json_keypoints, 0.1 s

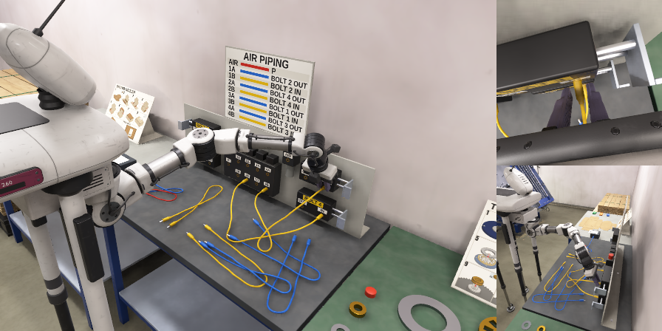R 897 -345 1054, 49 0 -87, -1 -100 0, 23. Base. Camera -150 -853 1705, 69 57 -46, 65 -76 4
{"arm": {"points": [838.3, -345.4, 1158.3, 897.4, -323.8, 1053.9, 897.0, -367.0, 1053.7]}, "base": [0.0, 0.0, 0.000]}

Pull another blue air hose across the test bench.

{"arm": {"points": [835.2, -346.0, 1163.3, 894.2, -324.3, 1058.9, 893.9, -367.6, 1058.7]}}
